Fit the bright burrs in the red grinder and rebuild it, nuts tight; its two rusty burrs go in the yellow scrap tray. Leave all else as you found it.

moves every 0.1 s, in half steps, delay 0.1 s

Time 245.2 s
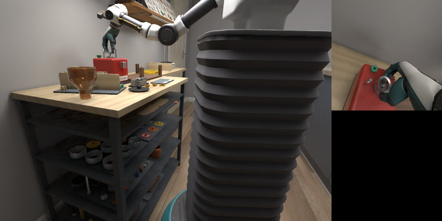C519 R419500521501600501425500567045t514517624i524576625m507577626r490543556l478541551e508478478

hold
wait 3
R505494498
Rt507545483
hold
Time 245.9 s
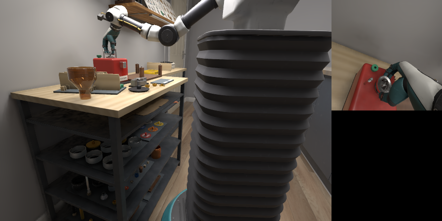C519 R419501521501600502425499567045t514517624i524576625m507577626r490543556l478541551e509479478

hold
R501498498
R501502498
R501506498
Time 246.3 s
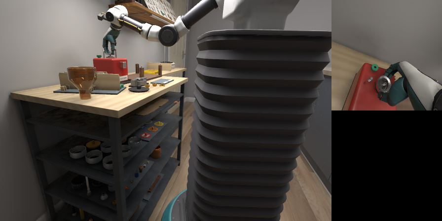C519 R420501521501600502425499567045t517516625i524576625m507576625r490543556l478541551e509479478

R503508497
R503508497
R503506497
R503502499
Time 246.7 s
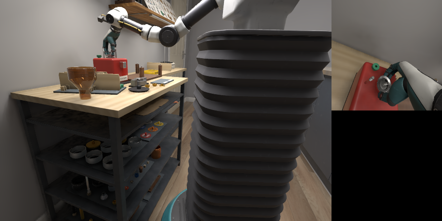C519 R420503521501600502425499567045t517516625i524576625m507576625r490543556l478541551e509480478

Rt503545483m499478492
hold
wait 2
Rt501535490i498481496m500483495
Rt500513498i499493499m500494499
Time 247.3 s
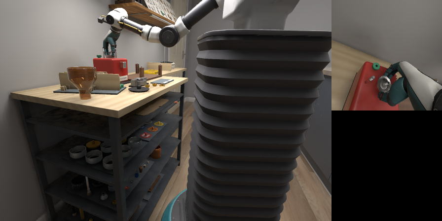C519 R420504521501600502425499567045t517516625i524576625m506576625r490543556l478541551e510480478

Rt500499500i500501500m500501500
Rt501497500i500503500m500503500
Rt501496500i500505500m500505500
Rt500491499i500511500m500511500r500498504l500500503
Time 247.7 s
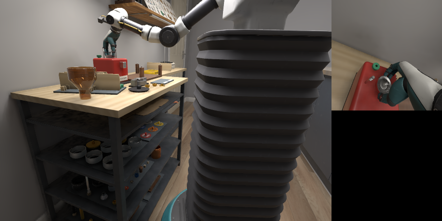C519 R420504521501600502425499567050t517513625i524578625m506578625r490543556l478541551e510480478

R501496496t499493500i499508500m501508500r500499504l500499503
Rt498497500i499502500m501502500r500498507l501498506
Rt499502500
Rt499503500r500500504l500500503
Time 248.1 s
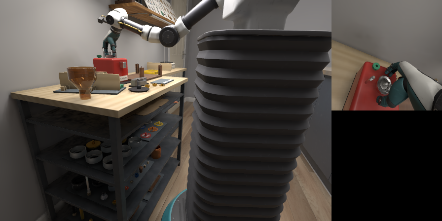C519 R419504521501600502425499567066t516506624i524587626m506587625r490541560l478540554e510480478

Rr500500502l500500502
Rr500500502l500500502
R503492499
R503480499r500500502
R503468499
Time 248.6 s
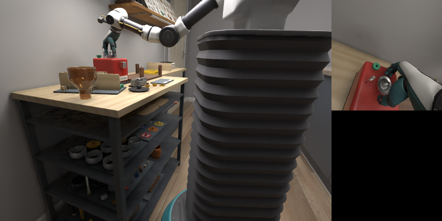C519 R419504521501600502425499567061t515509624i523585626m507585626r490540565l478540559e510480478

R501472496
hold
hold
R503496499
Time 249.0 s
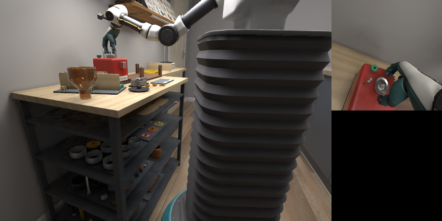C519 R419500521501600502425499567061t515509624i523585626m507585626r490541566l478540559e509479478

hold
Ri500501500m500499500
Rt500495501i499506501m499488496
Rt500488500i496514500m498470481
Rt500482499i493518498m499464463
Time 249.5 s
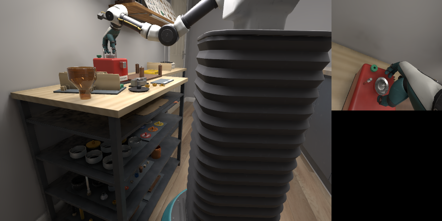C519 R419500521501600502425499567062t515506625i523589626m506577623r490541566l478540559e509479478

Rt500484498i493514497m501473460
Rm501488471
Rm501496487
Rm500498493
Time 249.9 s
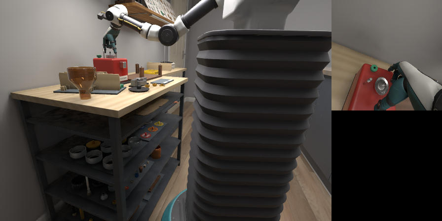C519 R419500521501600502425499567071t515488623i515605624m506544580r490541566l478540559e509479478

Rm500500495
hold
hold
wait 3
R503474497t500510501i500490502
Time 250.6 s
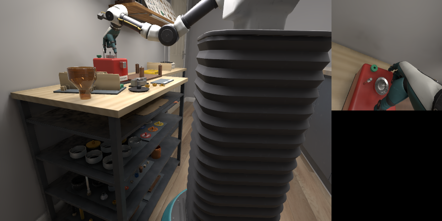C519 R419500521501600502425499567072t515488623i515605623m506544574r490541566l478540559e509479478

R508450496t500516501i500481497
R524434494t500515499i500483495
R543442488500502500500t500511494i500486486
R571472481500504500500t500511487i501489486
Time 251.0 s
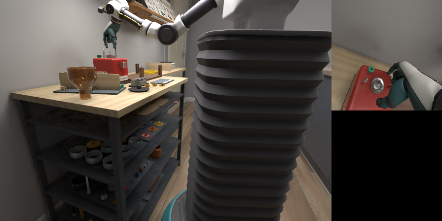C519 R422491521501600502425499567046t515504624i515586620m506544574r490541566l478540559e508477479

R592508476500506500500t501510484i501489489
R601538475500506500500t501510488i502490496
R598550477498506499500t501512493i501491499
R594558477498506499500t501510498i501495500
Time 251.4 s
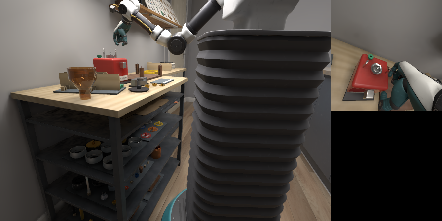C519 R439494517500600502428498569027t516517608i517572608m506544574r490541566l478540559e520488482

R592562476498506499500t501508500
R592562476498506499500t500503499i501495498m500500499r500500499
R592560476498506499500t500498500i500497500m501500500r500499500
R592562476501506498500t500501499
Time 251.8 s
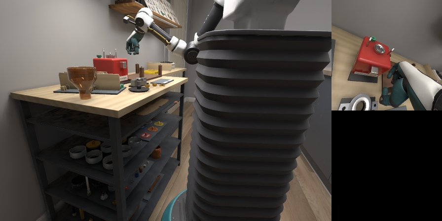C519 R458507513500600501431499572014t517526606i518567607m506544574r490540566l478540559e540499487

R592562476500506500500t500502500m500500501
R590560476498506499500t501509497i502491496m500500499r500501498l501500499
R592560476498506499500t500502500i500501500m499500500r500501500l501499500
R590562476i499502501
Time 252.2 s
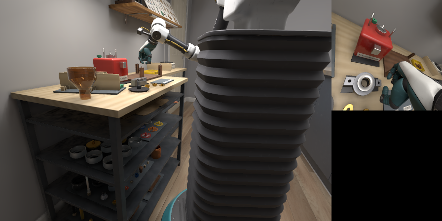C519 R476519509500600501434499575008t517530605i518562606m506544574r490540565l479540559e563503489

R587562477500504500500i499505502m500500501r500500501
R585560478500506500500
R580558479498506499500
R557552483
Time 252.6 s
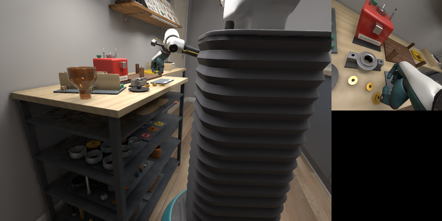C519 R494532505500600501437499578012t517528606i518566608m506544574r490540566l479539559e586503488

R534546489500502500500
R510526495
hold
R496500499
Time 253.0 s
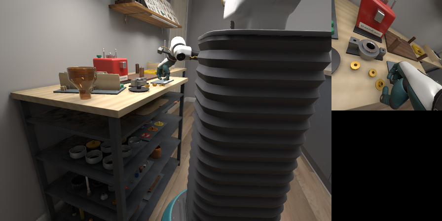C519 R500540503499600500438499578012t517528606i518566608m506544574r490540566l479539559e596502484

hold
R499498497
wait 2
R495498496
hold
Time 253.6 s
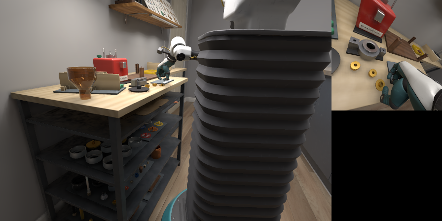C519 R500540503499600500438499578012t517528606i518566608m506544574r490540566l479539559e596502484

R494498498
hold
hold
R499498497
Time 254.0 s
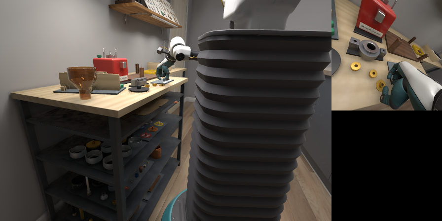C519 R500540503499600500438499578012t517528606i518566608m506544574r490540566l479539559e595502484

R499506497
R499524497499500497500
R499536497
R499534497
R499520497
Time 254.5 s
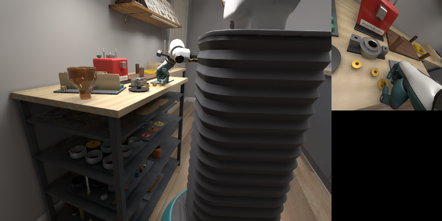C519 R500544503501600500438501578012t517528606i518566608m506544574r490540566l479539559e595503481

R498508499
hold
hold
hold
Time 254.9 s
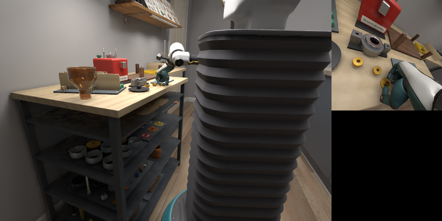C519 R500547503501600500438501578012t517528606i518566608m506544574r490540566l479539559e595504480

hold
Rt500504500i500495500
hold
Rt500504500i500495500
Ri501495500
Rt501500499i501497499
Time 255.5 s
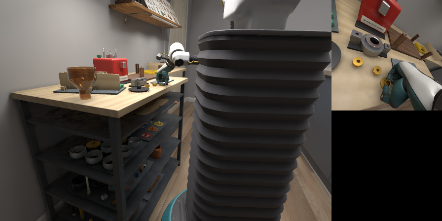C519 R500547503500600500438501578006t517531606i518562608m506544574r490540566l479539559e595504480

R499498497t501507496i502491495m500500498r500500498l500501498
Rt502515492i503486491m500500497r500500497l500500497
Rt502517491i503485490m500500497l501500497
R499496497t502518491i502482490m500500497r500500497l501500497
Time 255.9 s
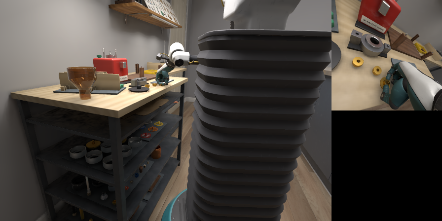C519 R500547503500600500438500578005t517532606i522560607m506544572r490540564l479539557e595504480

R499484497t503518490i500482489m500500497r500500497
R496468499m500500497l500500498
R485444501500496500500m500500497r500500497l500500498
R470426506500490500500
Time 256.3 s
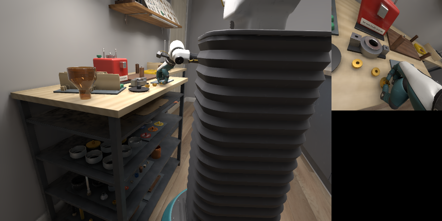C519 R500543503501600500438501578004t519533606i518560608m506544568r490540561l479539555e595503481

R447416510500482500500t501518489m500500497r500501497l500501498
R428418516500476500500
R412426519500470500500m500500497r500501498
R403434520500468500500r500501498l500501499
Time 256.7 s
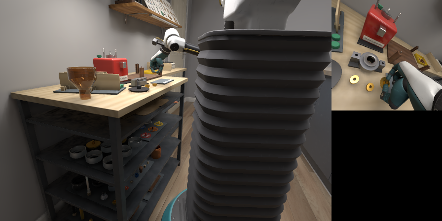C519 R489528506500600500428500569004t519533606i518560608m507544565r490541558l479540552e586500493

R401444521500466500500
R401448521500466500500m500501499r499501499l500501499
R400450523502466501500
R398448522502466501500
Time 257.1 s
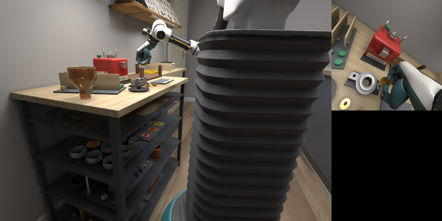C519 R469517510501600500414501551005t519533606i518560608m507544563r490542556l478541551e568496501

R398450522500466500500r500501499
R398450522499466502500
R398450522499464502500
R400450523501464503500
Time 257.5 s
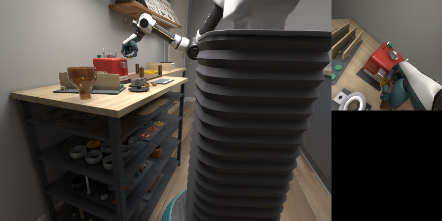C519 R448508515501600500404501529005t519533606i518560608m506545563r490543556l478541551e546493500

R400448523502466501500
R402450522502466501500
R412456519502470501500
R426466515501474503500
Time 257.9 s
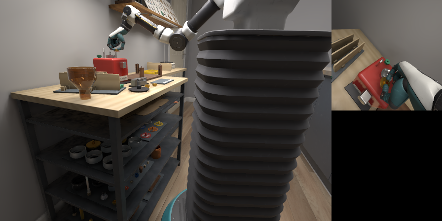C519 R428498520501600500400501505005t519533606i518560608m506545563r490543556l478541551e523483495

R454490509500484500500
R480510503502492501500
R498516499502498501500
R503506499
